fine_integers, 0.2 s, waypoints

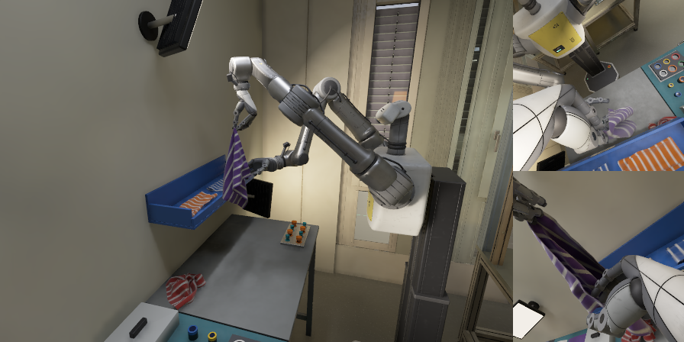R 610 97 495, 12 97 -21, 99 -13 0, 26, tips 15 30 134, 25 72 135, 7 72 135, -11 73 131. L 668 101 684, 53 7 -85, 84 12 53, 0, tips 17 -45 135, 25 -56 136, 7 -54 137, -11 -51 132. Base. Camera 216 1178 831, 31 -91 -28, -95 -32 -1
60961,9692,49499,-14694,-12923,-11823,2620,1511,2964,13421,2464,7231,13515,651,7176,13535,-1149,7310,13123,66777,10060,68359,17761,20481,5837,0,1749,-4455,13474,2474,-5571,13619,712,-5353,13680,-1119,-5143,13157,0,0,0

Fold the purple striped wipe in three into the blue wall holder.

61062,9798,49566,-14715,-12884,-11952,2600,1534,3000,13381,2458,7316,13592,654,7214,13533,-1151,7358,13126,66795,10071,68335,17771,20472,5861,0,1958,-6701,12520,2134,-3997,12962,595,-4494,13218,-1119,-5139,13158,9,3,0
